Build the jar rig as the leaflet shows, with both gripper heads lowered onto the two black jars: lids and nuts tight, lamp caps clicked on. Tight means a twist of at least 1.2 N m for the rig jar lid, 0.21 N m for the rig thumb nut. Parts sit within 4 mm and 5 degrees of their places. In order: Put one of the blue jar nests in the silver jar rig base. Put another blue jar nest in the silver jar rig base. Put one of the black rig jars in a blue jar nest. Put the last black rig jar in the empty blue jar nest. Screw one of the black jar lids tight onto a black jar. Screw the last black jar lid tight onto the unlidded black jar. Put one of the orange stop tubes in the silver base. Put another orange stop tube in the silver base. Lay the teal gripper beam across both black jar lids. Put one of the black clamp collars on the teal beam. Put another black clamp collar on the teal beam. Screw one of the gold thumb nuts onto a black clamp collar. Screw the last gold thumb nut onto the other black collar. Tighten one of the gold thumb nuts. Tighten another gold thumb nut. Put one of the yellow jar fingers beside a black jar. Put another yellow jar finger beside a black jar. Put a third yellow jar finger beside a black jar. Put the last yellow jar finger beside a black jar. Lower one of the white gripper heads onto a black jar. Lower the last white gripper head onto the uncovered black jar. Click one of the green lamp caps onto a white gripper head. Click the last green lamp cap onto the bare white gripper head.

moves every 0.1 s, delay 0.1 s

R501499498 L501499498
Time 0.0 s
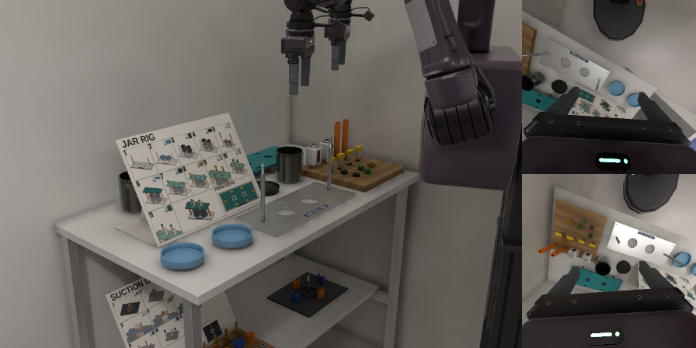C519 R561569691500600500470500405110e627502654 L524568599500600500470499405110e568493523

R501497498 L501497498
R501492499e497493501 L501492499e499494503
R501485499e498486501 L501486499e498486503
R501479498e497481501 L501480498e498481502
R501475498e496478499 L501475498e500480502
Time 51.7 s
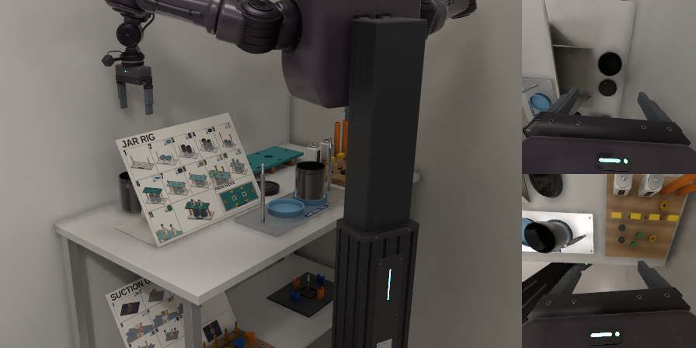C519 R578610696500600500556500583106e647519682 L410595657500600500425500567109e427510586

hold
hold
hold
L498506497
L496515494
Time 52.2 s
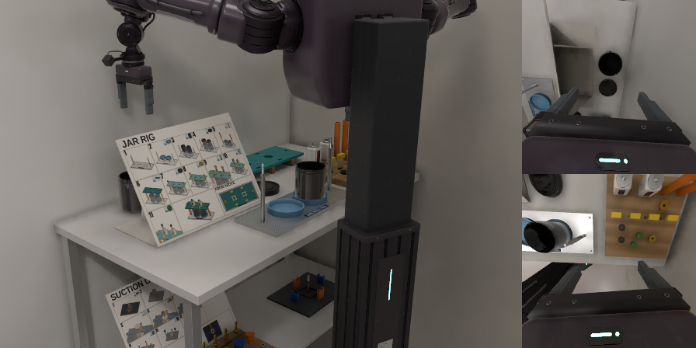C519 R578610696500600500556500583106e646519682 L410595657500600500425500567109e427510586

L492527491
L490538489
L492546491500499500500
L496548496
L500547499
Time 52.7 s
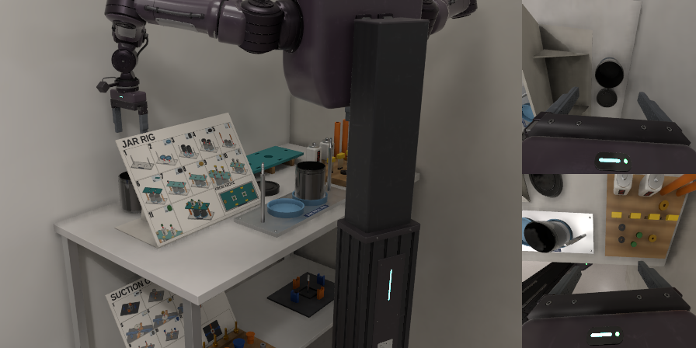C519 R578609696500600500556500583106e646519682 L406615653500600499425501566109e425517586

L501544499
L501532499
L501519498
L501508498
L501502499
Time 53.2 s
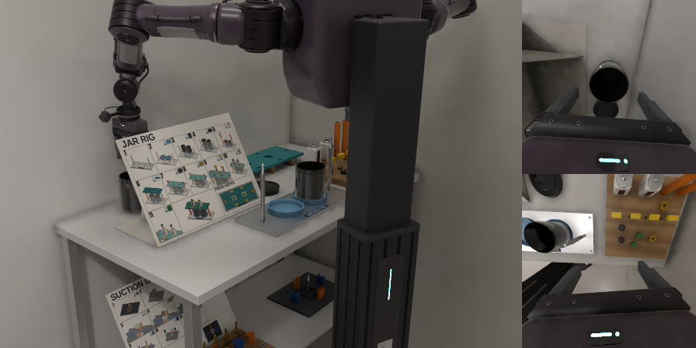C519 R578610696500600500556500583106e646519682 L406633653500600499425501566109e425526591

hold
hold
L501505500
L502511500
L502519500
L502525500
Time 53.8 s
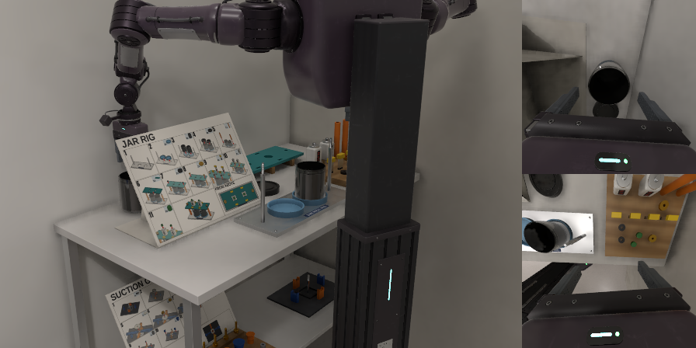C519 R578610696500600500556500583106e646519682 L406636654500600500425500566109e426528592

L501525500
L501522500
L501518499
L501513498
hold
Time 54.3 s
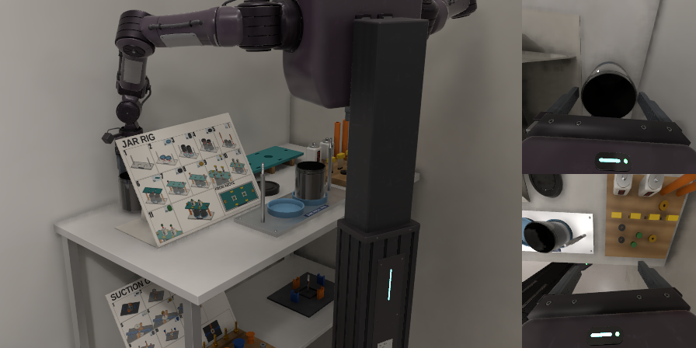C519 R578610696500600500556500583106e646519682 L406648654500600499425501566109e427535597

L500501498
L500499499
hold
L501499499501500500470
hold
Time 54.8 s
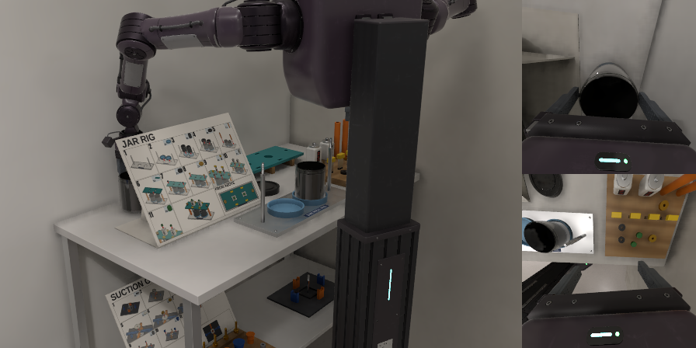C519 R578609696500600500556500583106e646519682 L406651654500600500425500566109e428536597

hold
hold
hold
hold
L501498499
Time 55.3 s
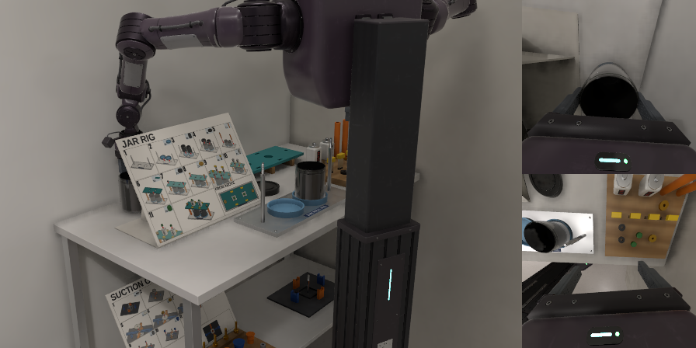C519 R578610696500600500556500583106e646519682 L406651654500600500425500566095e428536597

L501491499
L501481500
L501466500
L501454499
L501448499
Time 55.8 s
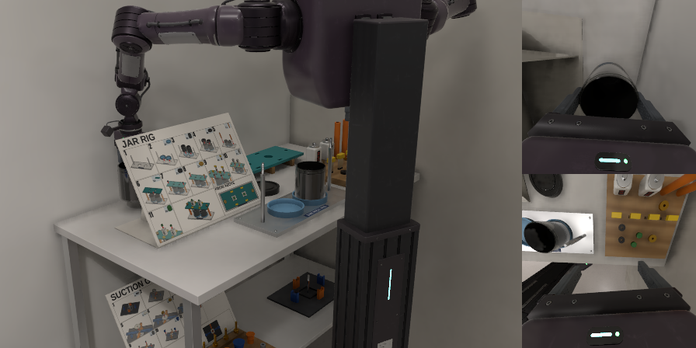C519 R578610696500600500556500583106e646519682 L406643654500600501425500566095e426532594

L501446499e499475492
L501446500
L501447500
L501447499
L501446499
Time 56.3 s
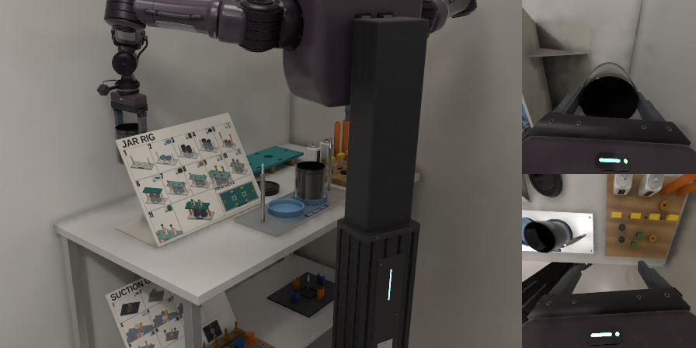C519 R578610696500600500556500583106e646518682 L406611654500600501425500566095e425519586

L504446499499501500500e505476500
L510448501e508469503
L523456502500501500500e508471502
L537466503500502500500e508474500
L547477504e508478502
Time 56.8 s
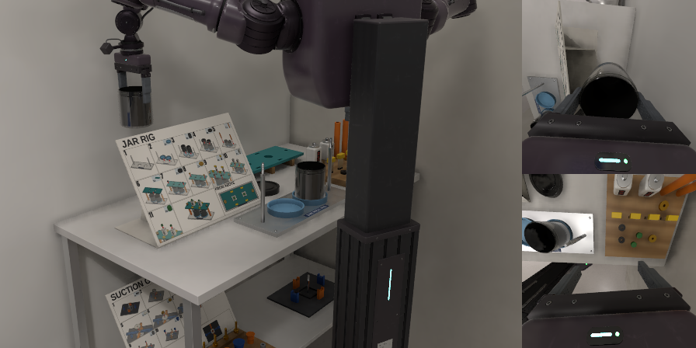C519 R578609696500600500556500583106e646519682 L413584655500600500426500567095e427506582

L552484504500502500500e508481505
L553488504500503499500e507485507
L553488505500503499500e508485510
L553490504e510483512
L553494502500502499500e509486513
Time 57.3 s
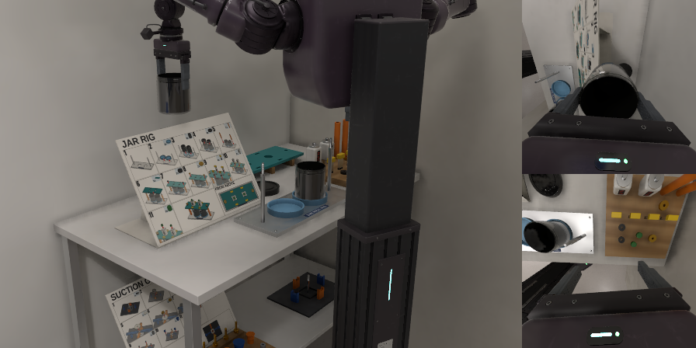C519 R578610696500600500556500583106e646519682 L438577657500600500429499570095e431496583

L553500500500503499500e507493515
L553507498500503499500e506497518
L550515495
L547522493500502499500
L543529491500502499500
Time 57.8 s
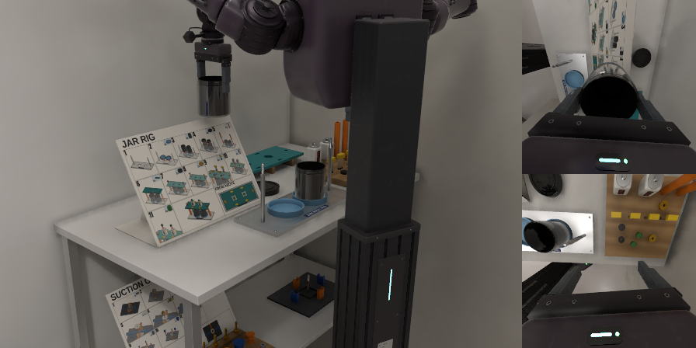C519 R578610696500600500556500583106e646519682 L469581656499600500431500573095e435491591

L539534489500502499500
L536537487500502499500
L534538487501502500500
L534538487501502500500
L534538486
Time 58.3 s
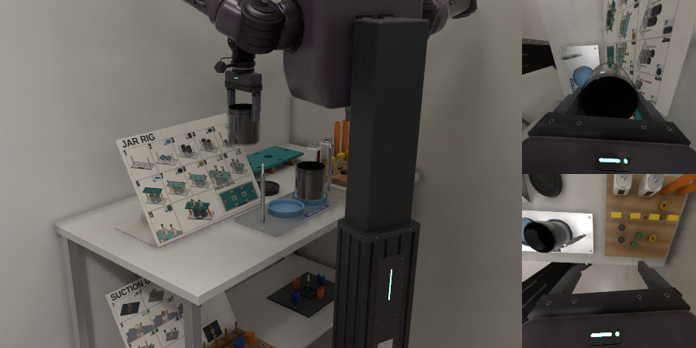C519 R578610696500600500556500583106e646519682 L490601650500600500434499576095e438498606

L533537486500501499500
L533537487500502500500
L533538487500502500500e523526537
L533538487e525528534
L532537487500501499500e525530529
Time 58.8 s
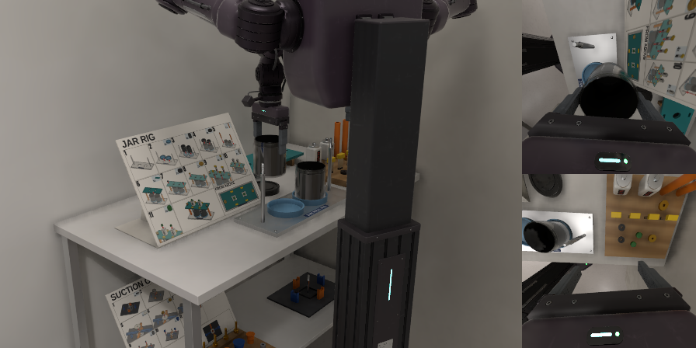C519 R578610696500600500556500583106e646519682 L507620644499600500437500577095e447511626

L529535488500502500500
L519527491
L508518495
L501509498
L499502498
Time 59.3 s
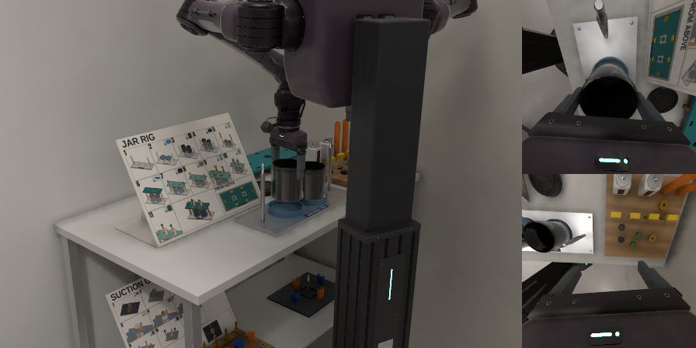C519 R578610696500600500556500583106e646518682 L520638639500600500438500579095e459526637

hold
hold
hold
hold
hold
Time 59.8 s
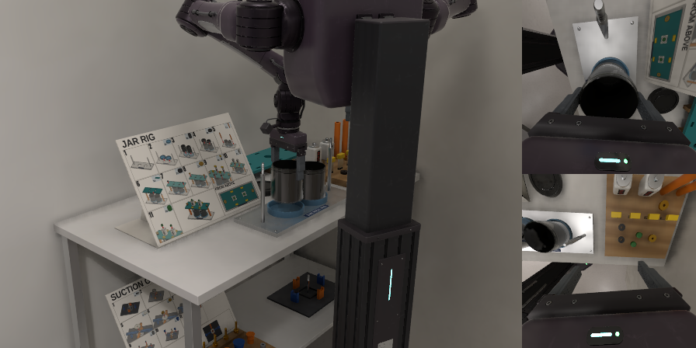C519 R578610696500600500556500583106e646518682 L520638639500600500438500579095e459526637

hold
L498499499
hold
hold
L500500498
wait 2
